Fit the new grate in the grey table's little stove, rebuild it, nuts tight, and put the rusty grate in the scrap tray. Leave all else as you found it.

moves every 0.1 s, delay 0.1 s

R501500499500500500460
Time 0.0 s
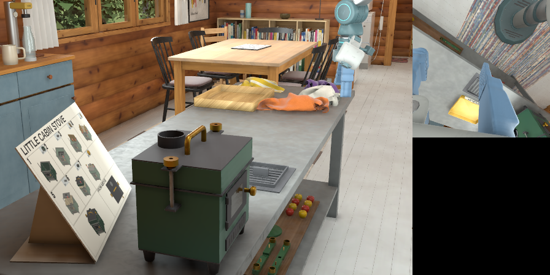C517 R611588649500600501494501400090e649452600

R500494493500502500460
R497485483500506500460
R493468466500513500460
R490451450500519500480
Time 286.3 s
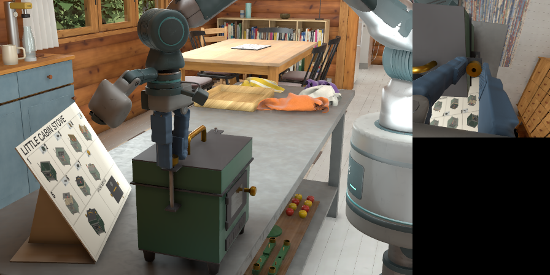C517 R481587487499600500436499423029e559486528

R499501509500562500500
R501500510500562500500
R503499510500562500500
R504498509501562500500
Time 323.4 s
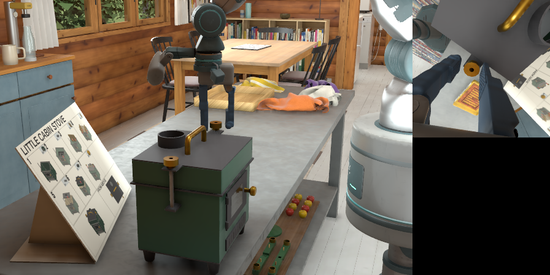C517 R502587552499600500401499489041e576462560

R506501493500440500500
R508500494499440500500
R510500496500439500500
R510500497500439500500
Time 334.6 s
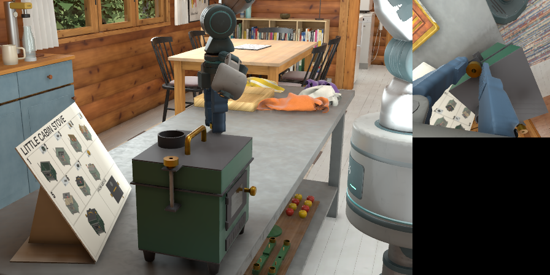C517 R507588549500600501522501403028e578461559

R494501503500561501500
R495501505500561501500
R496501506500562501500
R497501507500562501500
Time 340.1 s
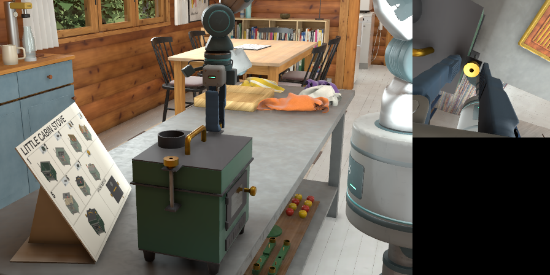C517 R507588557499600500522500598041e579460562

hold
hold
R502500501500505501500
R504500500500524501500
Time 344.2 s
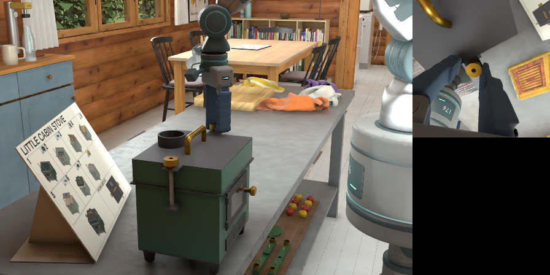C517 R505588556498600500456499590041e577461562

R494501496500452500500
R495501493500441500500
R497500491500439500500
R499500491500439500500
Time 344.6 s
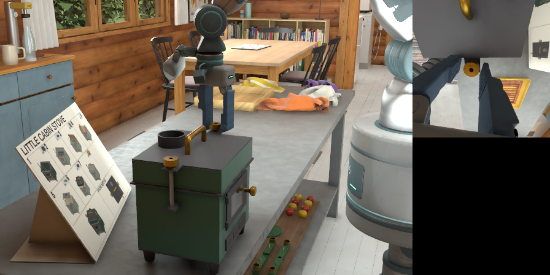C517 R502588555499600500414499551041e575462561

R501501490500440500500
R503501491500440500500
R505501491500439500500
R507500493499439500500
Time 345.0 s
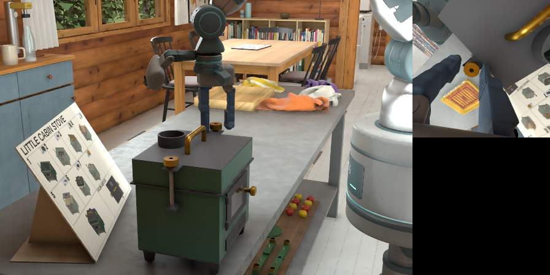C517 R502588551499600501405500469041e575463559

R508500494499439500500
R509500496499440500500
R510501497500440500500
R511501499500439500500
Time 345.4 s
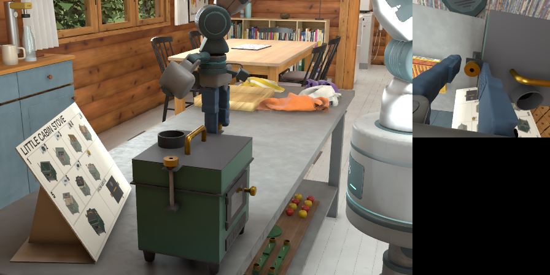C517 R505588549499600500461500408041e577462558

R511500501500439500500
R510500504500439500500
R510501506500440500500
R508501507500440499500
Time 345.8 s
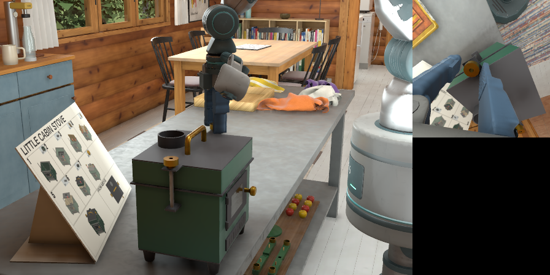C517 R509588549499600500544501410041e579460558

R507500508501440499500
R504500509501439500500
R503500510500439500500
R501501511500439500500
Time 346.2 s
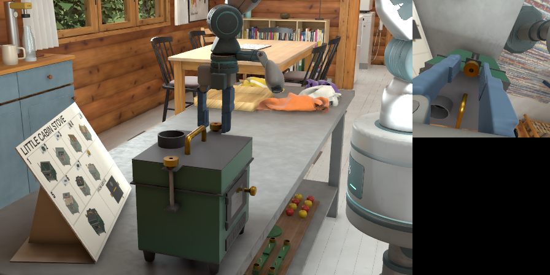C517 R511588551499600500597501474041e581459560

R499501510501439500500
R497501509501439500500
R495501508501440500500
R493501507501440500500
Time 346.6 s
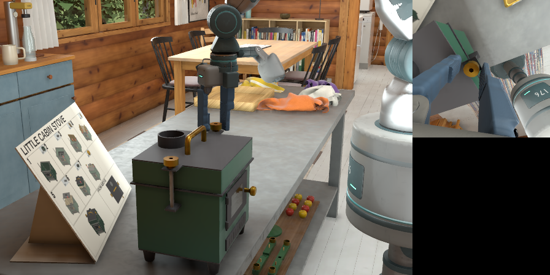C517 R510588555499600500583501556041e581459561

R493500505501443501500
R496500500500463501500
R499500497500485500460
R500501497
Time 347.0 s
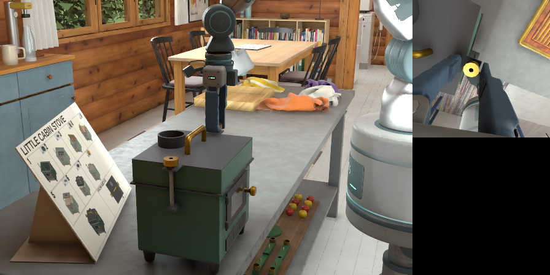C517 R508588557499600500524500597041e579460562

hold
hold
hold
hold
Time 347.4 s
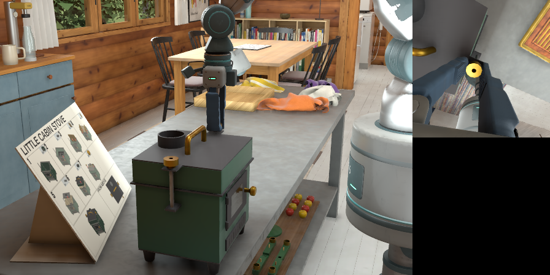C517 R507588556499600500522500598028e578461562

R501500501500504501500
R503500500500523501500
R506500499500543500500
R507501497499555500500
R506501496499557500500
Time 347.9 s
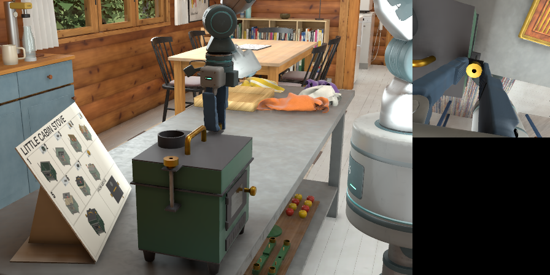C517 R508588556498600501550500587027e579460561

R505500495499557500500
R504500495499557500500
R503500494499558500500
R502500494498558501500
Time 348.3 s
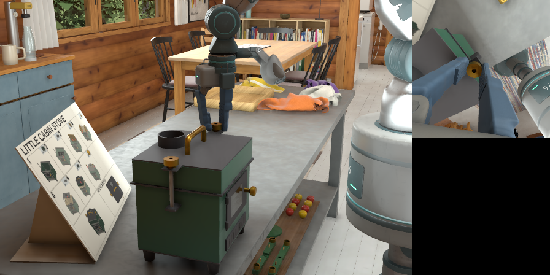C517 R510588554499600502597501525027e580460560

R500500494499557501500
R499500494499557501500
R497500495499557501500
R496500496499557501500
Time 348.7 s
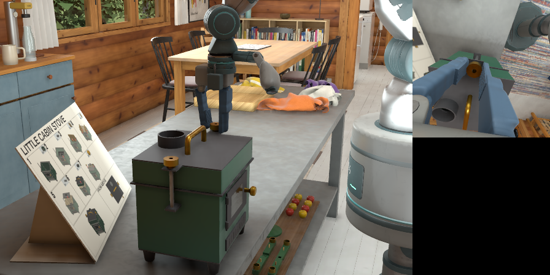C517 R509588551500600501585501447027e579460559

R495500497499557501500
R495501498499558501500
R494500500499558502500
R495500501500554502500
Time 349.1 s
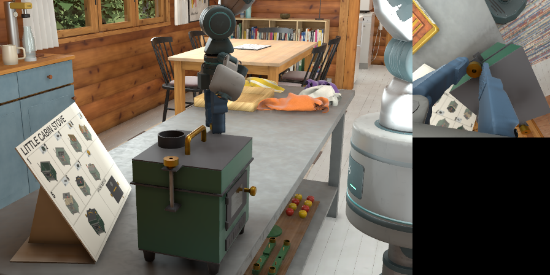C517 R507588549500600501520501402027e578461558

R497500501500535501500
R499500501500514501500
hold
hold
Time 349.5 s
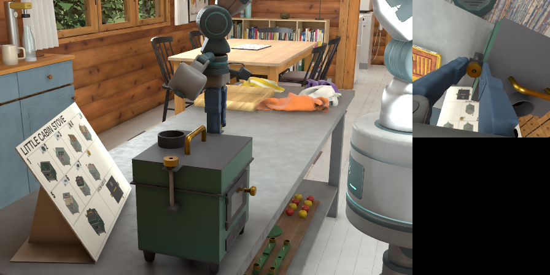C517 R506588549500600500469500405027e577462559

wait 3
R501499501
hold
hold
R498499502500522501500
R496499504500544501500
R496499505500556501500
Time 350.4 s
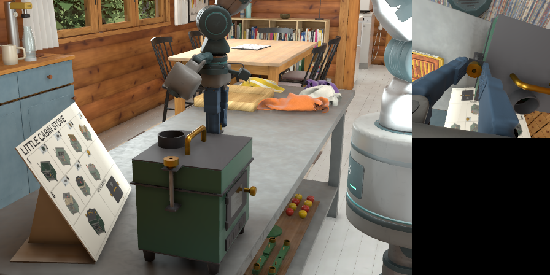C517 R505588550500600500452500412027e577462559

R497499506500552501500
R498499505500534501500
hold
hold
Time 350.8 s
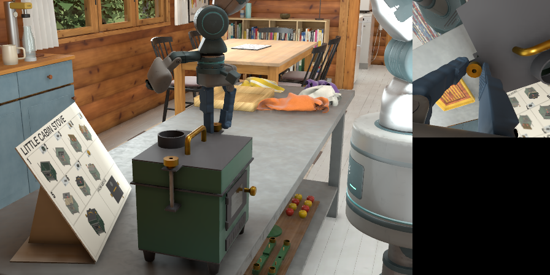C517 R504588551499600500411500454027e576462559

hold
R500499504500521501500
R499499506500543501500
R500499508500555500500
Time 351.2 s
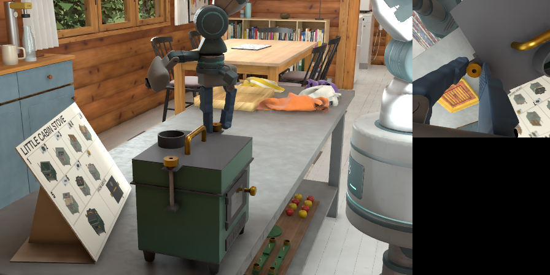C517 R503588552499600500404499472027e576462560

R501499508500552500500
R501499506500534500500
hold
R501499502500502500500
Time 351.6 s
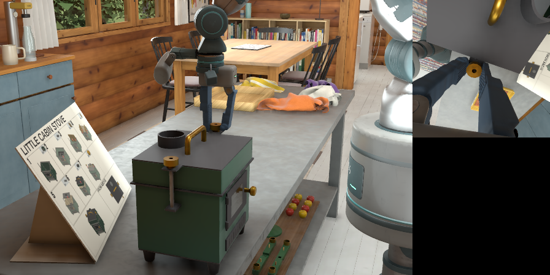C517 R503589554499600500405499530027e576462561

hold
hold
R502499504500521500500
R503499506500542500500
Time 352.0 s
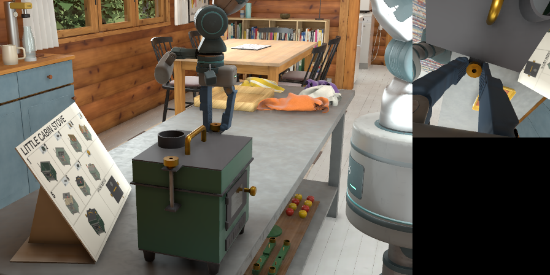C517 R503589554499600500406499533027e576462561

R505499507500555500500
R506499506500552500500
R504499504500534500500
hold
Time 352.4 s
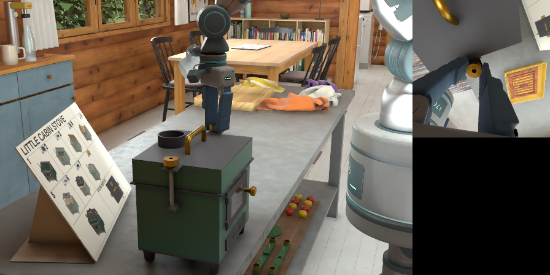C517 R505589556499600500450499587027e577462561

hold
R501499502500500500500
hold
hold
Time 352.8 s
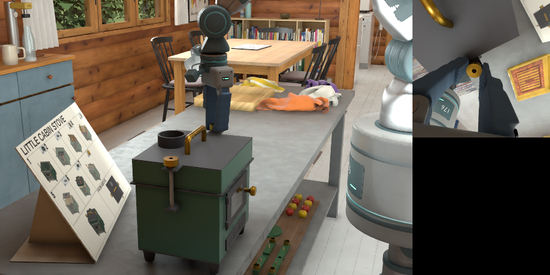C517 R505589556499600500455500589027e577461561

R501499502500499500514
hold
hold
hold
hold
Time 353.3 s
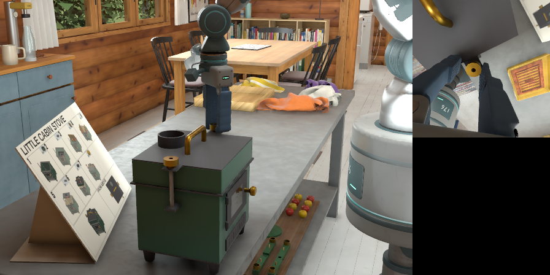C517 R505588556499600500455499589041e577461562

hold
R500501501500498500500
R499500503500494500500
R497500502500480500500
R495501498500460500500
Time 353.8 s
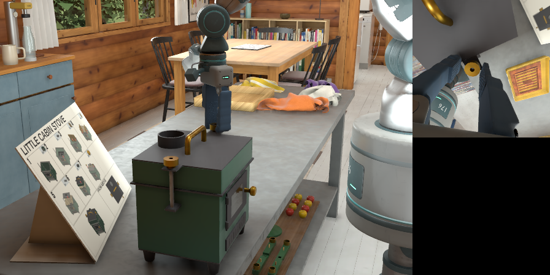C517 R504588557499600500449500586041e577462562

R495501494501445500500
R496501491501440501500
R498500490500439501500
R501501491500439500500
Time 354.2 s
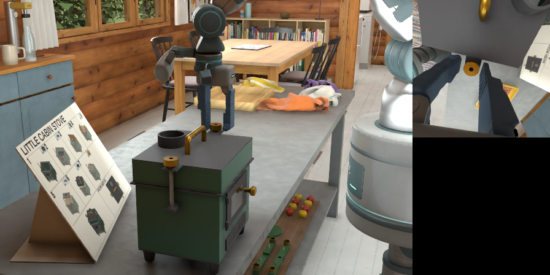C517 R502588554499600501404499528041e575463561

R503501491500439500500
R504501491500440500500
R506500492499440500500
R508500493500439500500
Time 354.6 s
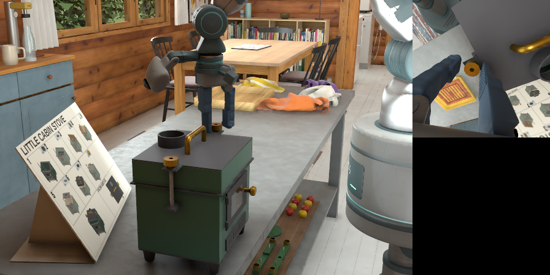C517 R503588550499600501416499446041e575463559

R509500495500439500500
R510500497500439500500
R510501499500439499500
R511501501500439499500
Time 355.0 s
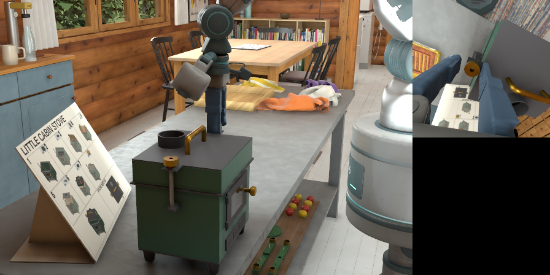C517 R506588548499600501486500401041e577461558

R510500503500440500500
R510500505500440500500
R507500506500452500500
R502501505500474499500
